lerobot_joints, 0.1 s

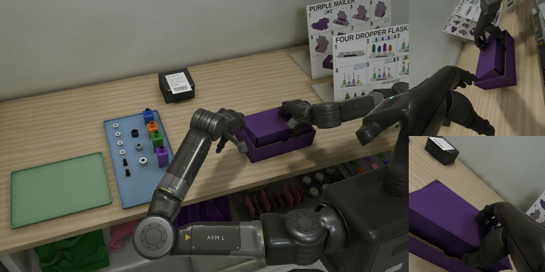R joints 94 25 -80 120 39 -100 86, 501 -27 900, 21 0 -98, 98 0 21, 70, tips 15 5 125, 21 89 125, 4 91 125, -12 85 122, -27 84 111. L joints 92 72 -61 121 100 -61 -15, 458 214 971, 23 -7 -97, -46 87 -17, 94, tips 15 8 124, 21 -101 126, 4 -101 125, -13 -101 122, -28 -101 104. Torso joints 179. Base. Camera -247 601 1838, 62 -27 -73, -38 -93 2
{"right_j1.pos": 93.7, "right_j2.pos": 24.8, "right_j3.pos": -80.1, "right_j4.pos": 120.4, "right_j5.pos": 39.1, "right_j6.pos": -99.9, "right_j7.pos": 86.4, "right_grip.pos": 73, "right_thumb_x.pos": 15.3, "right_thumb_y.pos": 5.5, "right_thumb_z.pos": 124.9, "right_index_x.pos": 20.9, "right_index_y.pos": 89.1, "right_index_z.pos": 125.2, "right_middle_x.pos": 4.1, "right_middle_y.pos": 91.4, "right_middle_z.pos": 124.8, "right_ring_x.pos": -12.1, "right_ring_y.pos": 85.3, "right_ring_z.pos": 121.5, "right_little_x.pos": -26.6, "right_little_y.pos": 84.0, "right_little_z.pos": 110.6, "left_j1.pos": 91.8, "left_j2.pos": 71.8, "left_j3.pos": -61.4, "left_j4.pos": 120.7, "left_j5.pos": 100.1, "left_j6.pos": -61.4, "left_j7.pos": -14.9, "left_grip.pos": 98, "left_thumb_x.pos": 15.1, "left_thumb_y.pos": 8.0, "left_thumb_z.pos": 124.3, "left_index_x.pos": 21.5, "left_index_y.pos": -101.2, "left_index_z.pos": 125.7, "left_middle_x.pos": 4.2, "left_middle_y.pos": -101.2, "left_middle_z.pos": 125.3, "left_ring_x.pos": -12.7, "left_ring_y.pos": -101.5, "left_ring_z.pos": 122.0, "left_little_x.pos": -27.8, "left_little_y.pos": -100.8, "left_little_z.pos": 104.2, "t1.pos": 179.2, "forward.pos": 0.0, "left.pos": 0.0, "turn_left.pos": 0.0}

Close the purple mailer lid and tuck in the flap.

{"right_j1.pos": 93.2, "right_j2.pos": 25.4, "right_j3.pos": -80.1, "right_j4.pos": 120.6, "right_j5.pos": 42.2, "right_j6.pos": -99.7, "right_j7.pos": 87.0, "right_grip.pos": 74, "right_thumb_x.pos": 15.3, "right_thumb_y.pos": 4.8, "right_thumb_z.pos": 124.9, "right_index_x.pos": 20.8, "right_index_y.pos": 89.6, "right_index_z.pos": 125.2, "right_middle_x.pos": 3.7, "right_middle_y.pos": 91.8, "right_middle_z.pos": 124.8, "right_ring_x.pos": -12.1, "right_ring_y.pos": 86.8, "right_ring_z.pos": 121.5, "right_little_x.pos": -26.5, "right_little_y.pos": 84.6, "right_little_z.pos": 110.8, "left_j1.pos": 93.0, "left_j2.pos": 72.0, "left_j3.pos": -63.1, "left_j4.pos": 120.7, "left_j5.pos": 100.3, "left_j6.pos": -60.7, "left_j7.pos": -15.0, "left_grip.pos": 98, "left_thumb_x.pos": 15.1, "left_thumb_y.pos": 8.0, "left_thumb_z.pos": 124.4, "left_index_x.pos": 21.2, "left_index_y.pos": -100.4, "left_index_z.pos": 125.9, "left_middle_x.pos": 4.2, "left_middle_y.pos": -101.4, "left_middle_z.pos": 125.3, "left_ring_x.pos": -12.7, "left_ring_y.pos": -101.6, "left_ring_z.pos": 122.0, "left_little_x.pos": -27.8, "left_little_y.pos": -100.9, "left_little_z.pos": 104.1, "t1.pos": 180.0, "forward.pos": 0.0, "left.pos": 0.0, "turn_left.pos": 0.0}
